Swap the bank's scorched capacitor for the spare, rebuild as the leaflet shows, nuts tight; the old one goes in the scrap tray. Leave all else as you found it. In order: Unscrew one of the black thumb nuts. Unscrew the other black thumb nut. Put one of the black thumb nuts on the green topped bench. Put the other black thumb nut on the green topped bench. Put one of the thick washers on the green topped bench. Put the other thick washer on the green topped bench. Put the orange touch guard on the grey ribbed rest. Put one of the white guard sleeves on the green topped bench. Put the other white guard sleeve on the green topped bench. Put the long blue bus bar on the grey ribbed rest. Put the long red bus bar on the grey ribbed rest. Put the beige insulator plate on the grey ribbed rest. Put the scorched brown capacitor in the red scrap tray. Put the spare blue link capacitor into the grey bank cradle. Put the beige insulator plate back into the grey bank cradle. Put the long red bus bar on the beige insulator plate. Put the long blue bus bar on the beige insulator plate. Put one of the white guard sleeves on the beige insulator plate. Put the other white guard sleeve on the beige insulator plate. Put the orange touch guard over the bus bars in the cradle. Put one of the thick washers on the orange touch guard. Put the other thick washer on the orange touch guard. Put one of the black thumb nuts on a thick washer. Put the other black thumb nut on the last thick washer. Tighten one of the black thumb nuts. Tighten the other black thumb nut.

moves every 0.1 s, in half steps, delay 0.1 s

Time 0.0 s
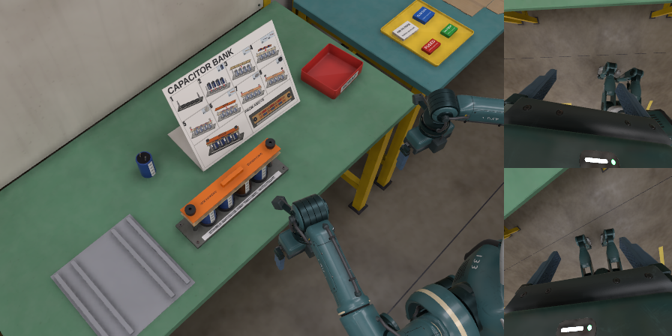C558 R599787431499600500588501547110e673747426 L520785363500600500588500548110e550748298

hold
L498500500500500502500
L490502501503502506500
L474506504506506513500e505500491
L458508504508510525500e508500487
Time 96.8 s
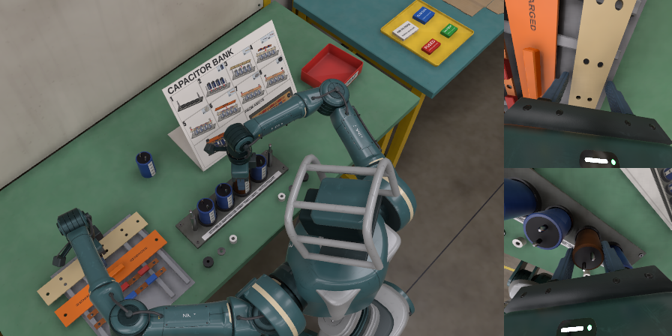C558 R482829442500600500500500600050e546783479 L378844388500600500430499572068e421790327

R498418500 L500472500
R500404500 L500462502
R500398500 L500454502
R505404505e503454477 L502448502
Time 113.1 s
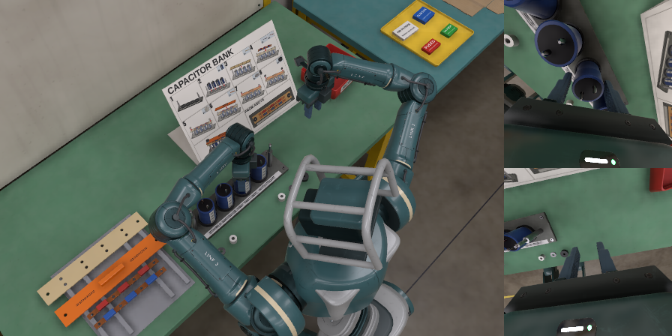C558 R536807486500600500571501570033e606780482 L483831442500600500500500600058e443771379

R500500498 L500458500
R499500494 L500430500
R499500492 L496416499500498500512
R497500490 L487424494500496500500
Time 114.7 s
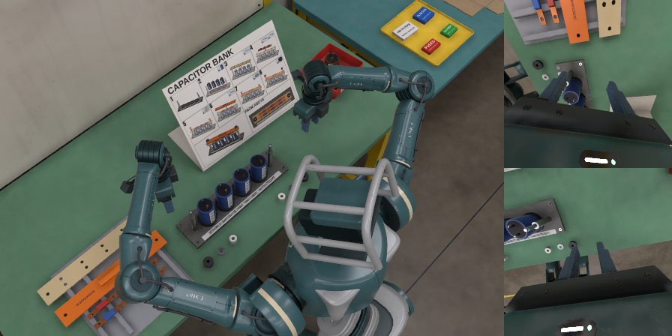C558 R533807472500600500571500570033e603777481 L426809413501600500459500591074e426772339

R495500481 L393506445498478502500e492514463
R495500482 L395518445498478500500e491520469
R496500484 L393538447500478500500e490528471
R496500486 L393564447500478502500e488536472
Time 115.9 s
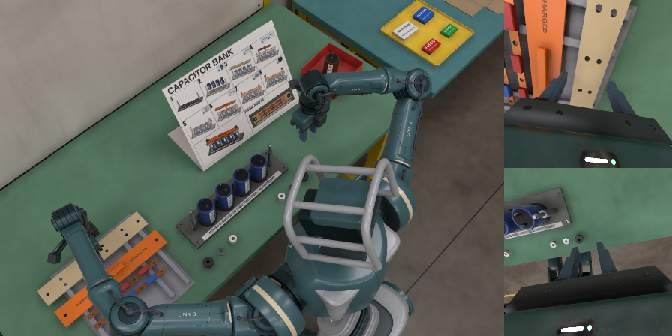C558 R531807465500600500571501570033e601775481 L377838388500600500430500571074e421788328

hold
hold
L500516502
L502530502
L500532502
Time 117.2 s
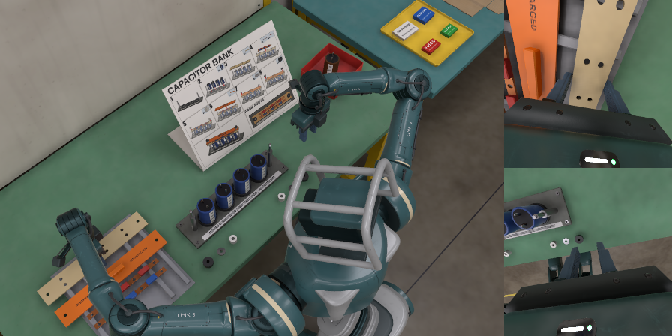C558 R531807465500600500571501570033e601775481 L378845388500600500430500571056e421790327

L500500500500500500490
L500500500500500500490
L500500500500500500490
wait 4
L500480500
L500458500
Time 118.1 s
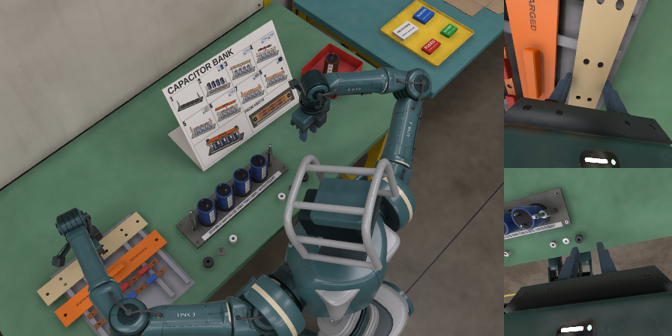C558 R531807465500600500571501570033e601775481 L378845388500600500430500571055e421790327

L503432504
L509414505
L530406514e510458511
L554406526e514454510
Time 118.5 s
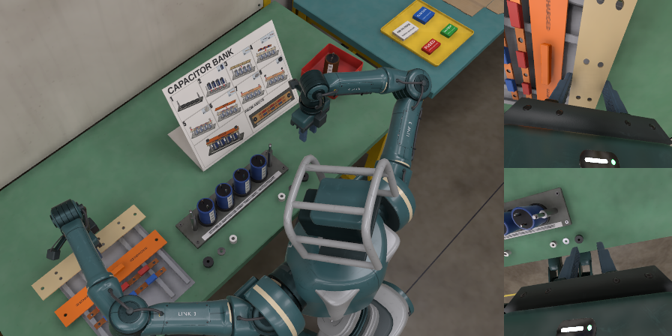C558 R531807465500600500571501570033e601775481 L379829389500600501430500571055e422783329

L581410540
L598420548
L607446551
L607472551500500500500
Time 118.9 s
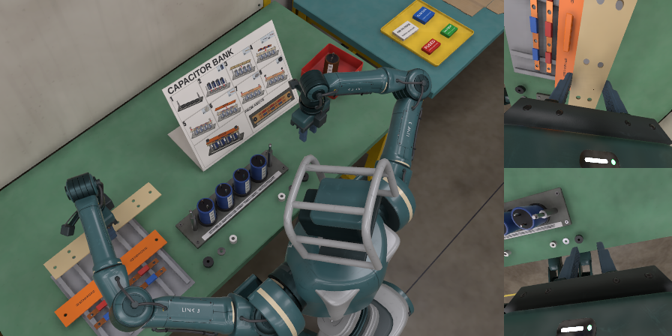C558 R531807465500600500571501570033e601775481 L398810398500600500430500571055e425775332

L607492551e509476523
L609498552e510476529
L609500552e512478537
L607500551e515478544
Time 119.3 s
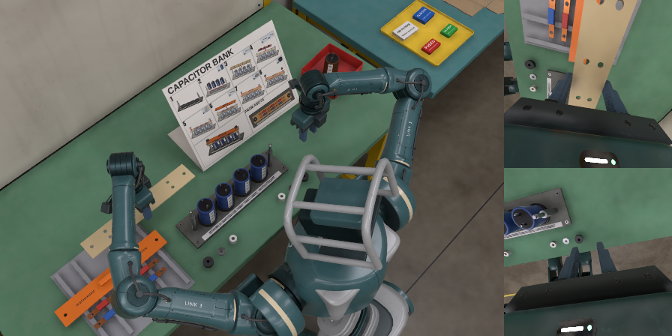C558 R531807465500600500571501570033e601775481 L422808410500600500430500571055e427770339

L607500553e520478550
L609500552e522476555
L609500552e527476559
L607500551e532476564
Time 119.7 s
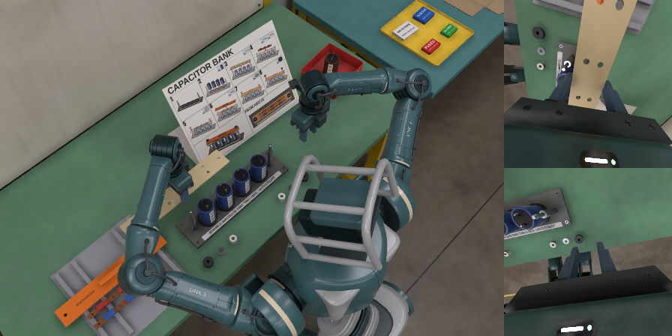C558 R531807465500600500571501570033e601775481 L445808421500600499430500571055e432764351

L607500551e538478565
L604502549502500500500
L591508543
L572514534
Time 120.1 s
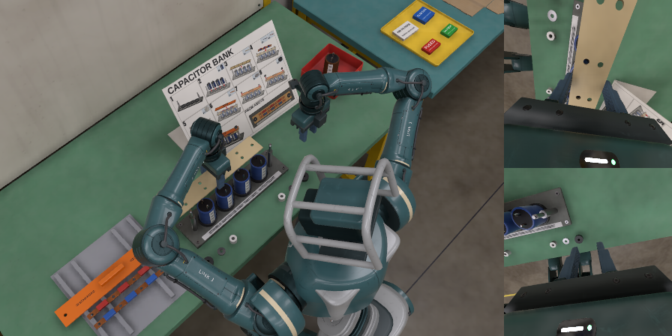C558 R531807465500600500571501570033e601775481 L469809432500600500430500571055e441760365

L541524520
L515530508
L502520502
L500508500
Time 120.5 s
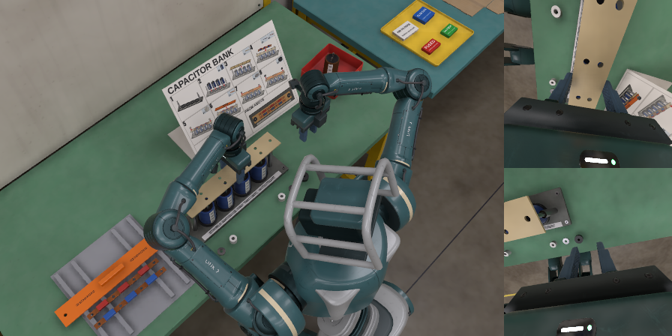C558 R531807465500600500571501570033e601775481 L476814436500600500430500571055e443761370

hold
hold
hold
L500502502
L500506502500502500500
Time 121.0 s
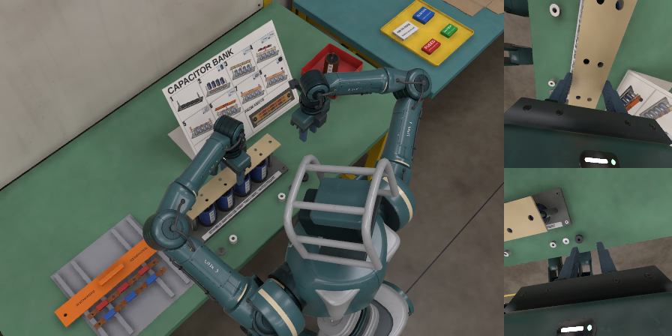C558 R531807465500600500571501570033e601775481 L476815436500600500430500571055e442762370

L500520500
L500530500
L500524500
L500512500
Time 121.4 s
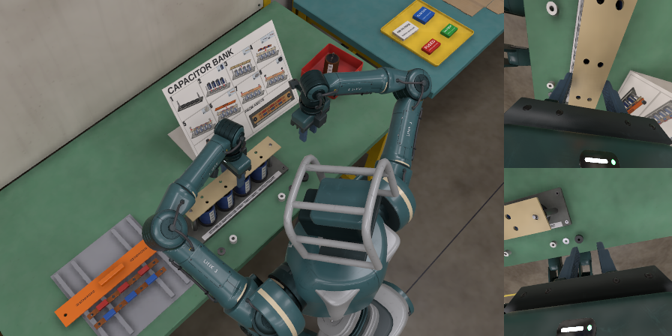C558 R531807465500600500571501570033e601775481 L477818436500600500430500572055e442763370

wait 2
L498508498498498500500
L498504498
L500504500
L503504504500502500500
L501504504
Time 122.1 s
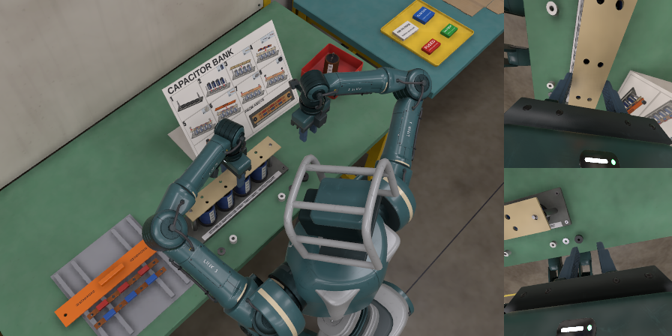C558 R531807465500600500571501570033e601775481 L477818436500600500430500572055e442763370

L497504505500500500500
L500504500
L504504497
R500500500 L504508497e504494499
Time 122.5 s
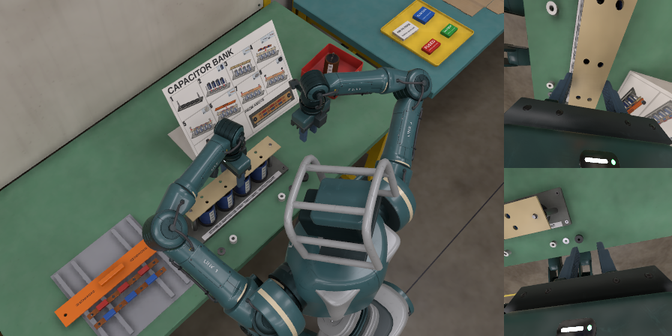C558 R531807465500600500571501570033e601775481 L476818436500600500430500572055e442763370

L500512500
hold
hold
hold
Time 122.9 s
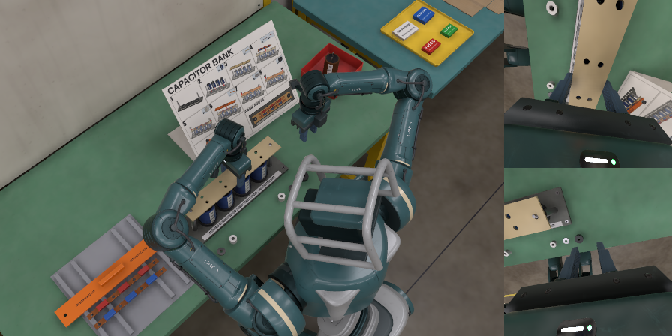C558 R531807465500600500571501570033e601775481 L477818436500600501430500572055e442762370

L500508498498502500500
L497504496
L500504500498500500500
L501502506500496500500
L499500504
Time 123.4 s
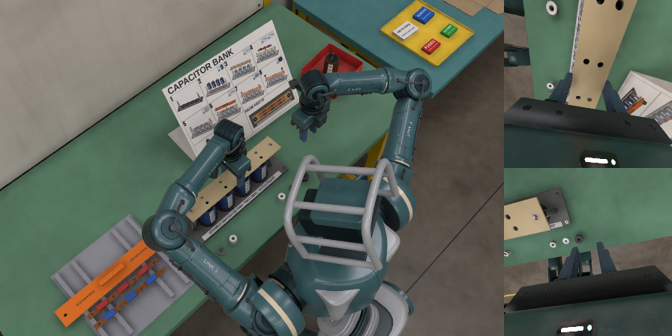C558 R531807465500600500571501570033e601775481 L476819436501600500430500571055e442762370

L496498501
L500498500500500502500
L506498501500504500500
L506498499500502500500
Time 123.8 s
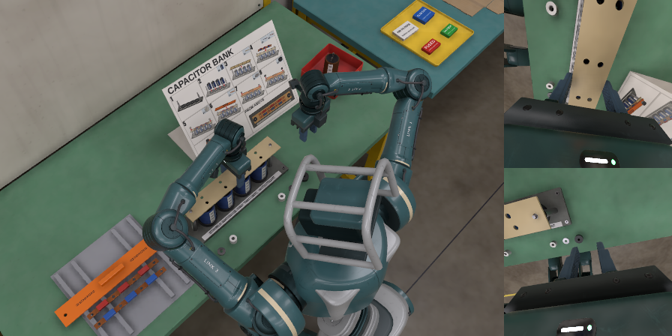C558 R531807465500600500571501570033e601775481 L477819436500600500430500572055e442762370

L504498497500500500500
L500498502
L497500505
L499504504
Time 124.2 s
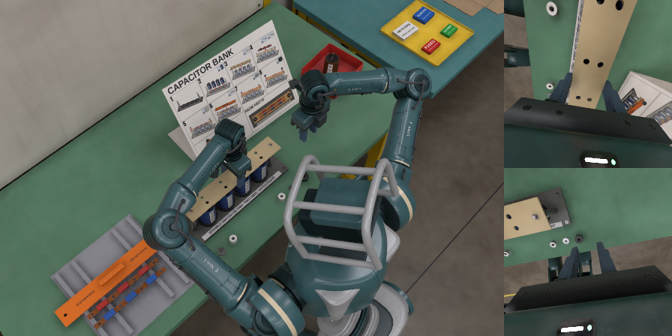C558 R531807465500600500571501570033e601775481 L476818436500600499430500572055e442762370

L500508500
L502506500
hold
hold
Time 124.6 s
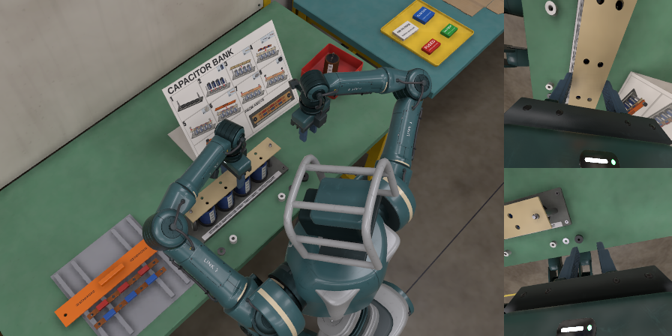C558 R531807465500600500571501570033e601775481 L476820436500600500430500572055e442763370

L502516500
L502532500
L500530500
L500518502
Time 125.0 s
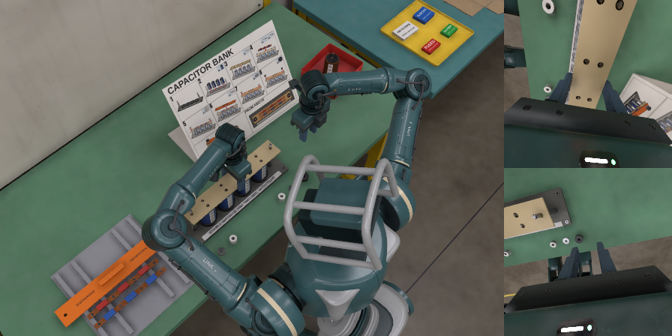C558 R531807465500600500571501570033e601775481 L476824436500600500430500572055e441765371

L500508500
hold
hold
L500500500500500500500
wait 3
L500500500500500500513
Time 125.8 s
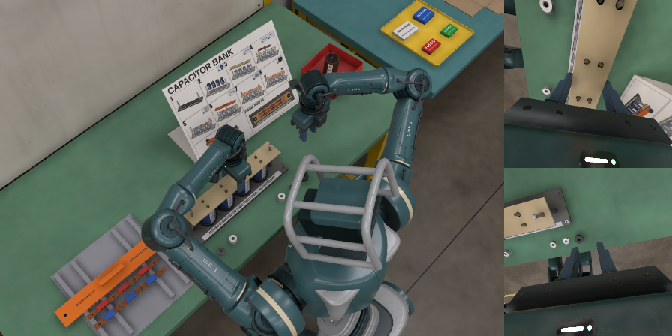C558 R531807465500600500571501570033e601775481 L476825436500600500430500572055e441765371

hold
hold
hold
L500494500
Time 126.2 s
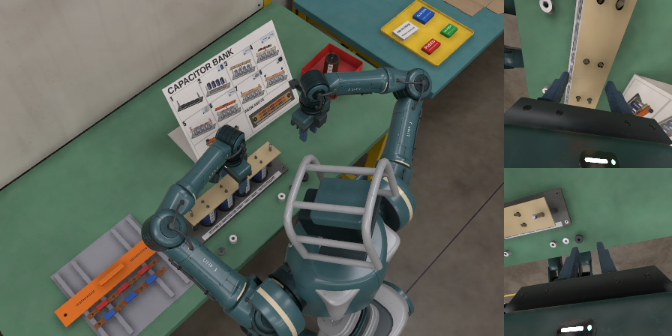C558 R531807465500600500571501570033e601775481 L476825436500600500430500572068e441765371

L500478500
L500456500
L500434502
L498428498500502500487
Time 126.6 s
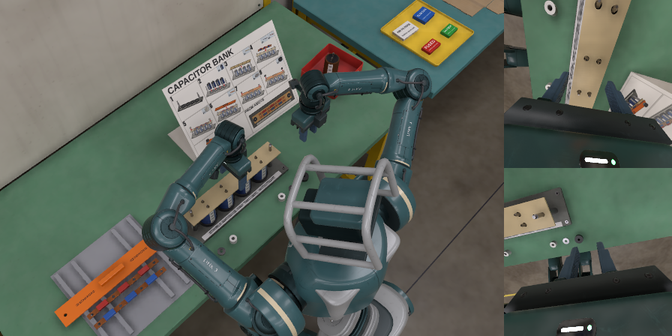C558 R531807465500600500571501570033e601775481 L476816436500600500430500572068e442762370

L490448489500506500500
L474472476500514500476
L449488455500528500500
L430496436500542498500e453518428
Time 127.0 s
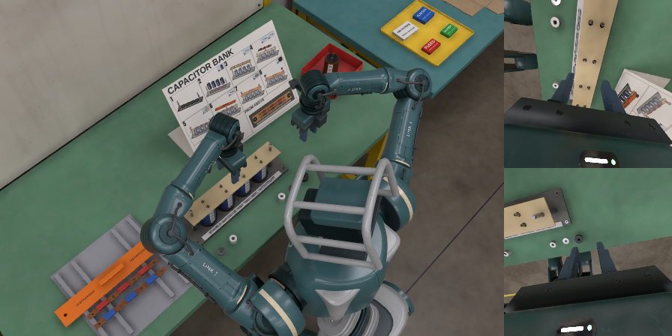C558 R531807465500600499571501570033e601775481 L470808431500600500440500580044e439761363

L418500423498548498500e449526417
L413500420498550500500e452532412
L413500420498552500500e458538411
L413502418498552500500e467540412
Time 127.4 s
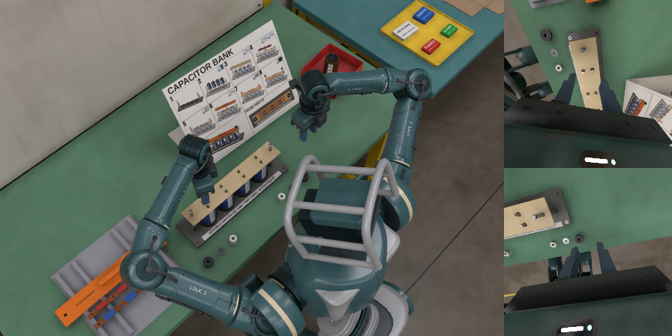C558 R531807465500600499571501570033e601775481 L452808413500600500474500597044e429768344

L413500418498552498500e473542413
L411500418498552498500e481542416
L411500418498552500500e490540421
L413504420498552500500e495542424
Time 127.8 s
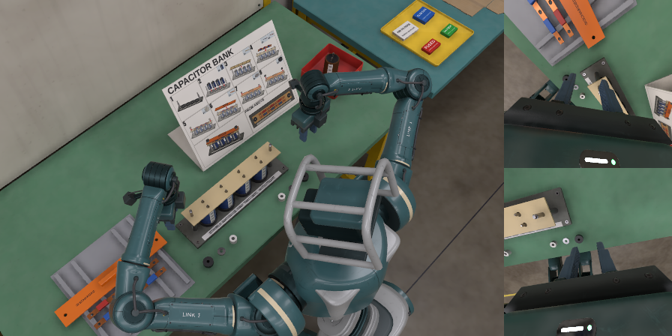C558 R531807465500600499571501570033e601775481 L433808395501600500514500599044e424778325

L413512420498552500500e499542427
L411532418498552500500
L411560418500552500500
L415582422500550498500
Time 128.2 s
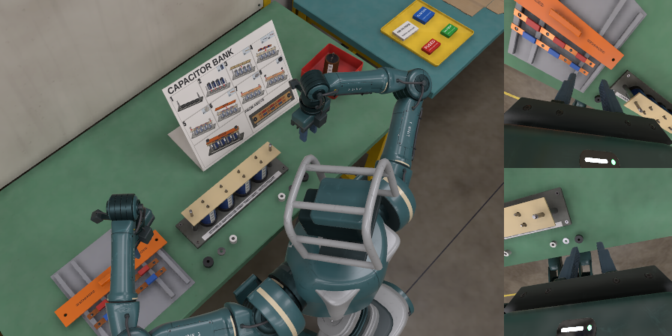C558 R531807465499600499571501570033e601775481 L414816377500600501551499586044e425789308

L427592432498544500500
L444586448498534500500
L467564471498520500500
L486540488500508502500
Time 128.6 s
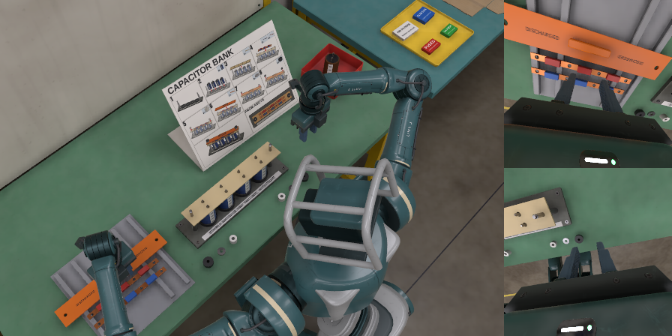C558 R531807465500600500571501570033e601775481 L402833365501600500571499570044e428798299

L495518497500502502500
L500504500
hold
hold
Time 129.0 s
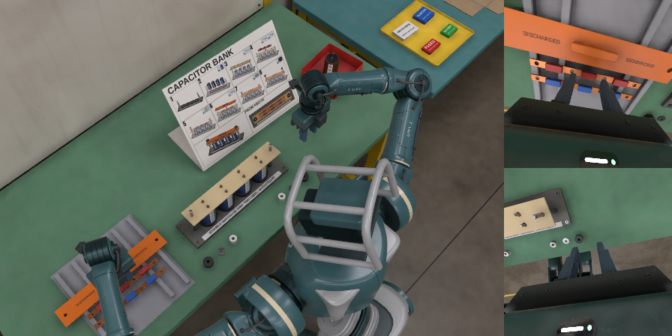C558 R531807465500600500571501570033e601775481 L401836365500600500572500570044e428799298

hold
L500516502
L502530502
L502532502
L500526500
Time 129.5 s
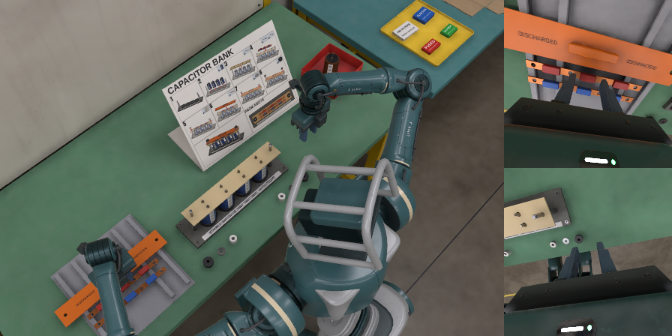C558 R531807465500600500571501570033e601775481 L401840365500600500572500570044e429800297

L500514500
hold
hold
L500500500500500500460
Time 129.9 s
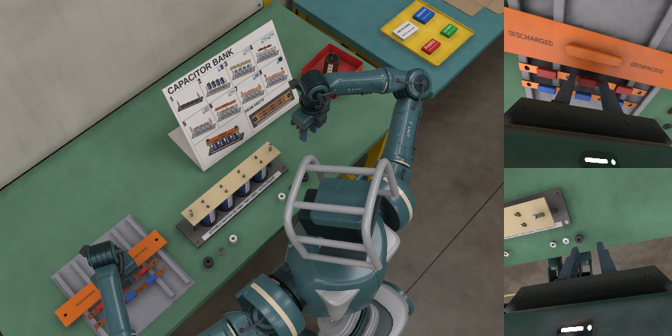C558 R531807465500600500571501570033e601775481 L401842365500600500572500570044e429800297

L500500500500500500460
L500500500500500500461
hold
hold
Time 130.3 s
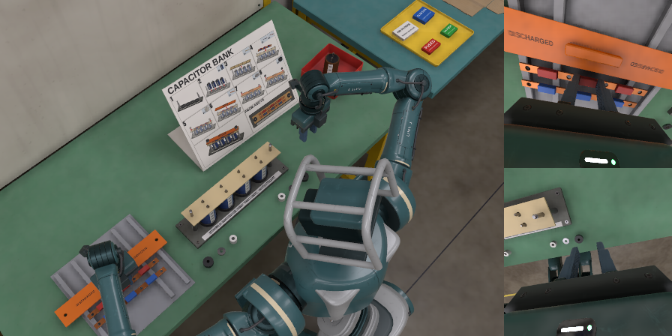C558 R531807465500600500571501570033e601775481 L401842365500600500572500570031e429800297

hold
L500482500
L500460500
L503434504e496476513
L507416509
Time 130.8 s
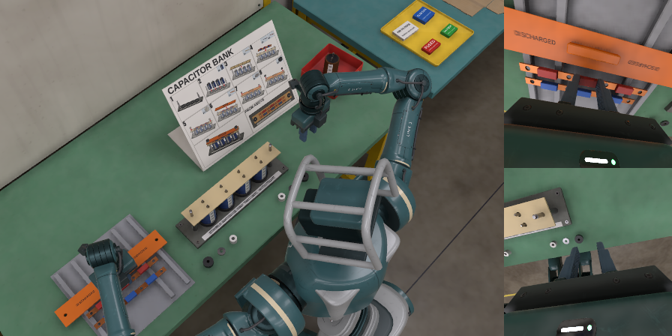C558 R531807465500600500571501570033e601775481 L401837365500600500572500570031e428798298

L526408526
L545408546
L565412567
L579424579e490442568
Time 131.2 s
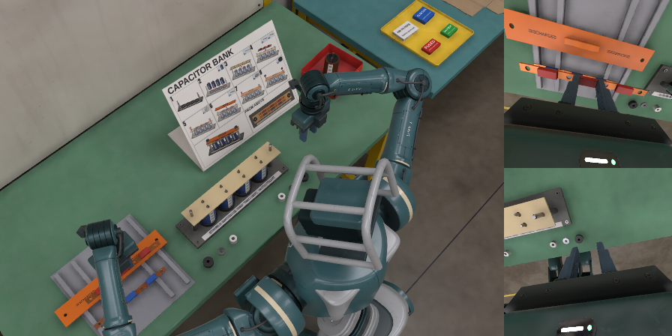C558 R531807465500600500571501570033e601775481 L409817373500600500572500570031e425789308

L583450583e498436565
L583474583e501446563
L583492583502500500500e502458566
L583500583
